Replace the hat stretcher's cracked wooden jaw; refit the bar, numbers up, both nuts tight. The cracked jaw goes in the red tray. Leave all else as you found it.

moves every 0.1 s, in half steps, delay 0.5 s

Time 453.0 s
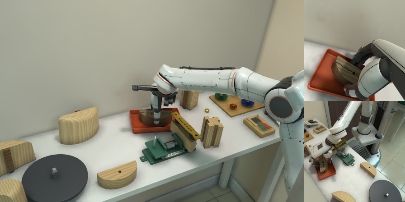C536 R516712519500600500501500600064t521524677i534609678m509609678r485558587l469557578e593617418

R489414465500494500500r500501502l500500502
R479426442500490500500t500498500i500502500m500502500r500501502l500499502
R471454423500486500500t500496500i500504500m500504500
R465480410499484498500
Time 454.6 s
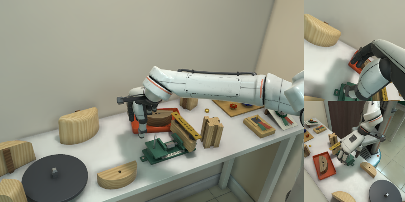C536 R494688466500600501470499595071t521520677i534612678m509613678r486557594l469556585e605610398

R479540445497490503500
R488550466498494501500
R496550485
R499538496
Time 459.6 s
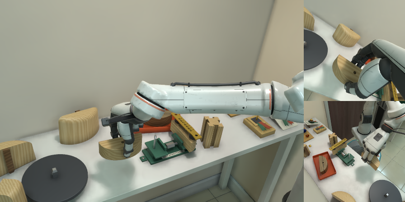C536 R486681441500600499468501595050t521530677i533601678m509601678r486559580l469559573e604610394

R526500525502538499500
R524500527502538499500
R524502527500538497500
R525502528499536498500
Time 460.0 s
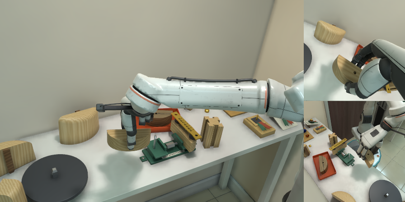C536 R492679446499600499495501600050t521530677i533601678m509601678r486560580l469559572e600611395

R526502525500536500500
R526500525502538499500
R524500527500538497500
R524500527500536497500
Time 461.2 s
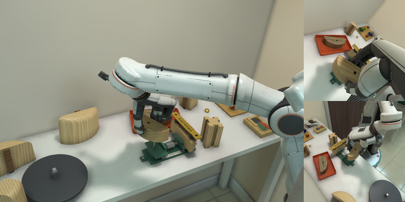C536 R507679463499600499570501572050t521530677i533601678m509601678r486560580l469559572e585617404

R508526507
R504516499502502499500
hold
hold
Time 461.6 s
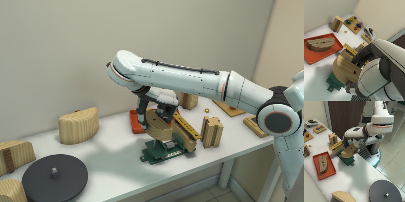C536 R511681468499600500586501551050t521530677i533601678m509601678r486560580l469559572e581619408

hold
hold
hold
hold
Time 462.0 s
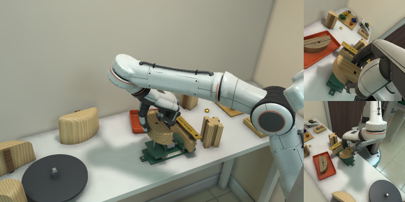C536 R513686470500600500589500545050t521530676i533601678m509601678r486560580l469559572e580620409

hold
R502500499
R502502499
R499506498
R500508500
R502508499
R503508500
R502508499
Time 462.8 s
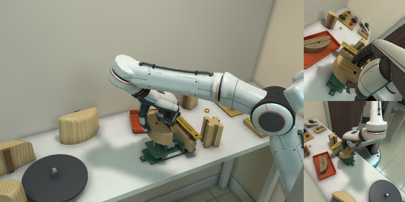C536 R513687470500600500589500545050t521530676i533601678m509601678r486560580l469559572e580620409

R503510497
R500510497
R502508499
R502508499
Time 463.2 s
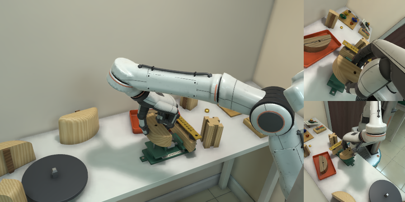C536 R512689470500600500589500545050t521530676i533601678m509601678r486560580l469559572e580620409

R502508499
R502508499
R500510497
R500508497
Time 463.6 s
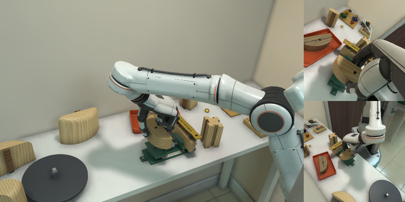C536 R512692470501600500589499545050t521530676i533601678m509601678r486560580l469559572e580620409

R499508498
R499508498
R500510497
R500510497
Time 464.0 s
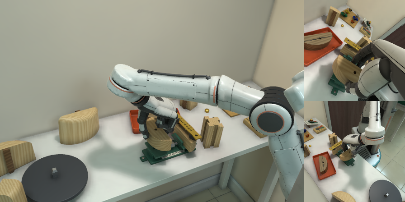C536 R513694469501600500589499545050t521530676i533601678m509601678r486560580l469559572e580620409

R502510499
R500508500
R499508498
R500508497
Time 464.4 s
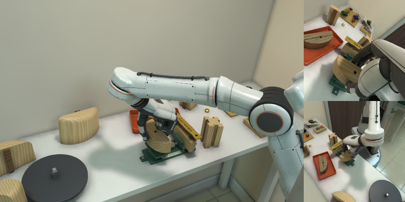C536 R512697469501600500589499545050t521530676i533601678m509602678r486560580l469559572e579621409

R500510497
R499510498
R499510498
R500510497
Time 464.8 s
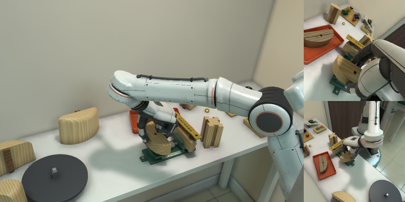C536 R512699470501600500589499545050t521530676i533602678m509602678r486560580l469559572e579621409

R500510497
R499508498
R499508498
R499508498
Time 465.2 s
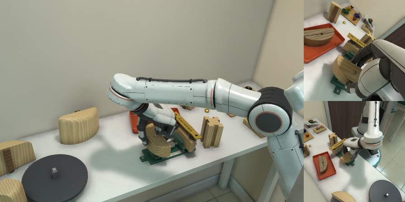C536 R512702470501600500589499545050t520531676i533602678m509602678r486560580l469559572e579621410

R499508498
R502498499
hold
hold
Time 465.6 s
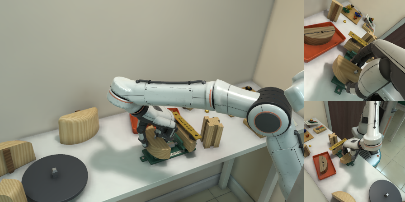C536 R512704469501600500589499545050t520531676i533602678m509602678r486560580l469559572e578621410

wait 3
R502496499
R502496499500500500500
hold
hold
Rt503524495i499486497r499501499
hold
hold
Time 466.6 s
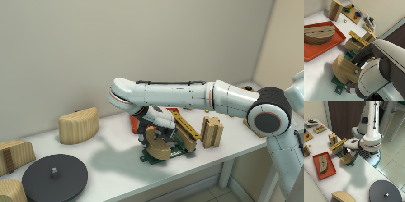C536 R513704469501600500589499545050t520531676i533602678m508602678r486560580l469559572e578621410

hold
Rt502523495r500501500
R502498499t501511498i500494499m500494498
Rt500499500i500501500m500500501r501500500l499500500
Rm500501500
Rt500499500i500502500m500502500
Rt500498500i500502500m500502499
Rt500497500i500503500m500503500r499500500l501500500
Rt500495500i500505500m500505500r499498506l502498505
Rt500497500i500504500m500504500l501499505
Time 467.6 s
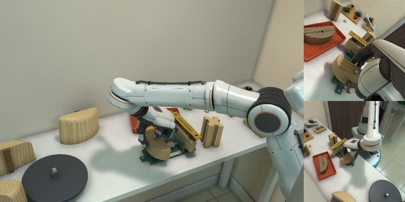C536 R512704469501600500589499545054t521528677i534604678m509604678r486561579l468559572e578621410

Ri500502500m500502500r500496506l502496506
Rr500499507l501498506
R502488499t501500500r500499506l501499505
R500472500498500501500r500501505l500501504
R500450500r500500503l501500503
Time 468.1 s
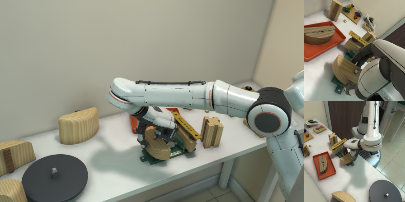C536 R512704469501600500589499545063t521524677i534609679m509609678r486559584l469558576e578621410

R502430499i500498500m500499500r500500502
R522432508t500506500i500492500m500493500
R549454522t500512500i500487500m500488500
R576476536t500512500i500493500m500488500
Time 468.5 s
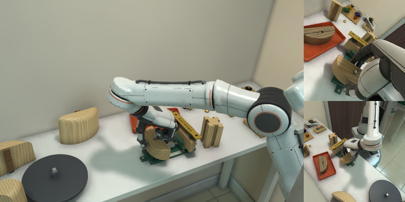C536 R512702469500600500589500545064t521524677i534609679m509609678r486557591l469556582e579621410

R588490542t500504500i500494499m500494499
R591496542t500503500m500497500
R587498540502502499500t500499500m500499500
R570498533t500506499i499496500m500496499r500500498l500500499
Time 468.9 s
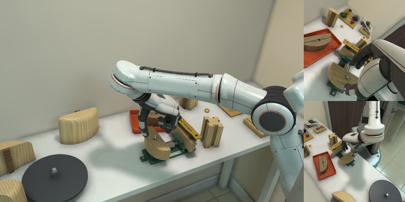C536 R517689472500600499589500545051t521529677i534601679m509602678r486557593l470555584e583618409

R550500524t500502500i500499500m500500499r500500501l500500501
R528500513t500507499i499498500m500497499r500500499l500500499
R513500503t500499501i500502501m500502501r500500501l500500501
Ri500501500
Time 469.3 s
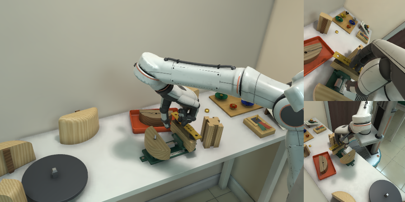C536 R535688481499600499589501545038t522536677i534595678m509595678r486557593l470555584e596613407

hold
Rt500499500
R501506502500498500500l501500500
R501518502500496500500
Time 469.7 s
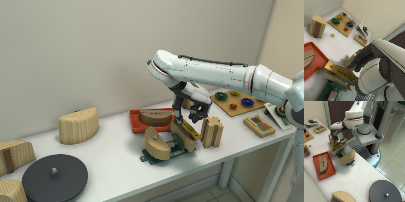C536 R542688484500600499590501544031t522541676i533594678m509593677r486557593l469555584e599612406

R501526502500494500500
R501526502501494502500
R501518502
hold
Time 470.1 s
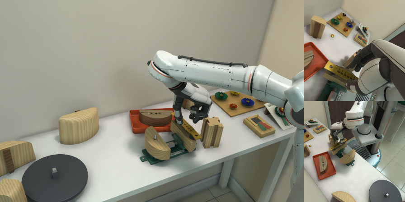C536 R542689484500600500589500545036t521538677i533595678m509595678r486557594l469555585e599612406

R502500499
Rt500501500m500499500
Rt500506500i500496500m500495500
hold
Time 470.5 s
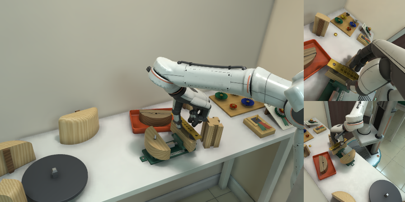C536 R542694485500600500588500548036t521538677i533595678m509595678r486557594l470555585e599612406

Rt500506500i500496500m500495500
Rt500505500i500496500m500495500
Rt500505500i500496500m500495500
Rt500500499i500496500m500500499
Rt500504499i500500499m500498499l500500499
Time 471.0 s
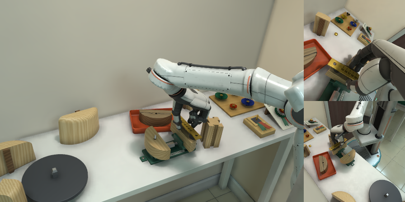C536 R542695485500600500588500548030t522541677i533593678m509592678r486557594l470555585e599612406

Rt500509497i500499499m500497498r500500497l500501497
Rt501513497i499498499m500494498r500500496l501500496
Rt501511497i499496499r500500496l501501496
R502488499502498499500r500500496l501501496
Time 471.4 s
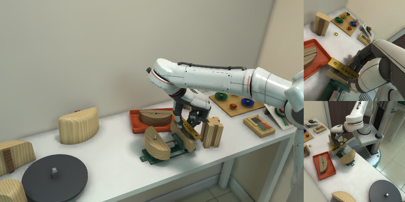C536 R542694485500600500588500548023t522544678i534589678m509588679r486557594l470555585e599612406

R502472499r500500496l501501496
R497466497500488500500r500501496
R493476495500474500500r500501496l500501497
R491488495500464500500
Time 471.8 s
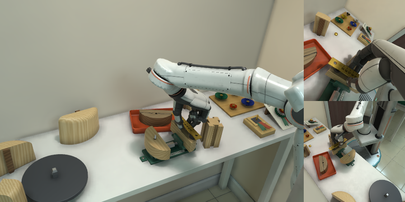C536 R542695485500600500588500548021t522546676i533589678m509588678r486557590l470556581e599612406

R489494493500462500500t500509498r500501496l500501497
R489498493500462500500
R491498492500462500500r499501497l500501497
R491498492501462502500
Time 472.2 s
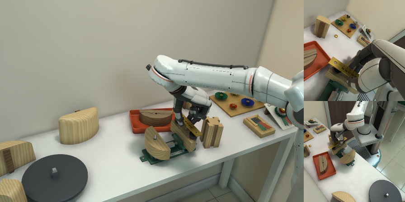C536 R541690484500600500584500554021t522546676i533589678m509588678r486558585l470557577e602611404

R489498493501462502500r499502498l500501499
R489498493501462502500
R489498493501462502500
R492498493501462502500
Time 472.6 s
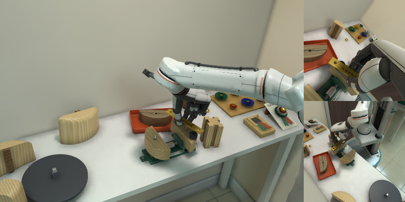C536 R538689483501600500566500575021t522546677i533589678m509588678r486558581l470558574e607610399

R492498493498462501500
R491498495498464501500
R489498493501462502500
R489498493501462502500
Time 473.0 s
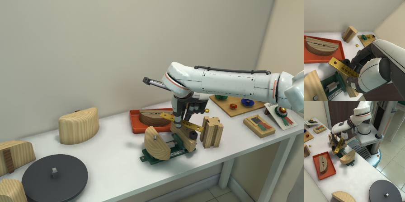C536 R536690482501600500541499591021t522546677i533589678m509588678r485560579l469560572e614609395

R492496493501462502500
R492498493501462502500
R492498493500462503500
R491500495498464501500
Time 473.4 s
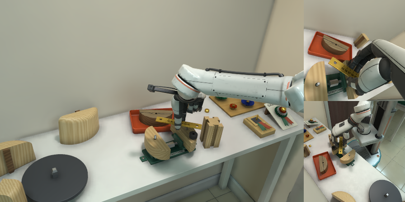C536 R533690481501600500514500599021t522546677i533589678m509588678r485560579l469560572e620608392

R491502495500464500500
R492508493501466502500
R496516495500474503500
R499514498500484503500
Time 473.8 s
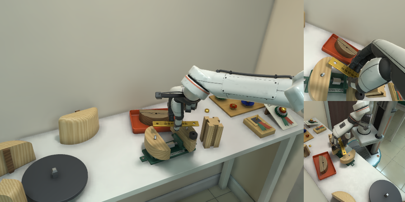C536 R531690479501600500484500599021t522546677i533589678m509588678r485560579l469560572e625609388

R500506500
hold
hold
hold
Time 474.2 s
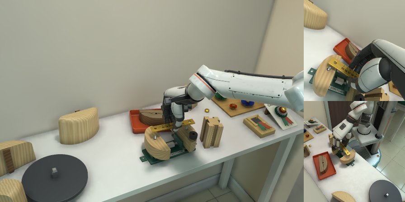C536 R528692478501600501460500591021t522546677i533589678m509588678r485560579l469560572e626609387

R502500499500494500500
R502504499500490500500
R502508499500492500500
R502508499
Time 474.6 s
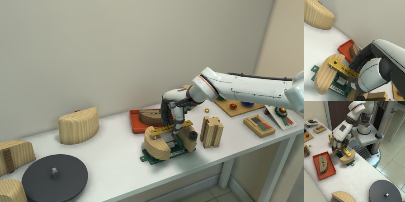C536 R528693478500600500455500590021t522546677i533589678m509588678r485560579l469560572e626609386

R502508499
R503508500
R503508500
R503508500
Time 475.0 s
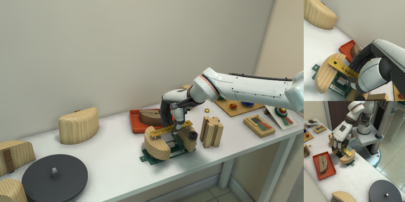C536 R528695478500600500451500587021t522546677i533589678m509588678r485560579l469560572e626609386

R502510499
R502510499
R503498500
hold
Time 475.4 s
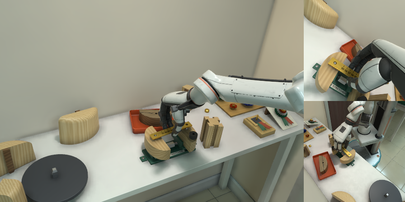C536 R528697478500600500451500587021t522546677i533589678m509588678r485560579l469560572e626609387

hold
R502498499
hold
hold
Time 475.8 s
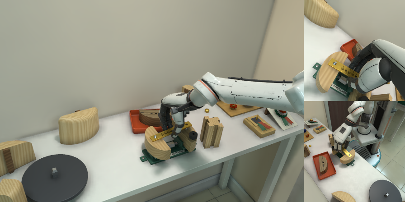C536 R528697478500600501451500587021t522546677i533589678m509588678r485560579l469560572e626609387

R500500497
R499500498
R498500501
R501502504
R505502503
R507502502
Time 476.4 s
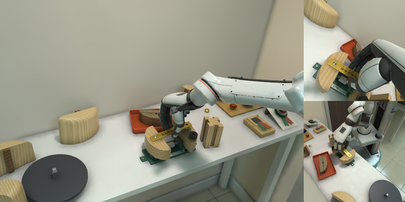C536 R528697478500600500451500587021t522546677i533589678m509588678r485560579l469560572e626609387

R509502498
R507502497
R505502493
R501502494
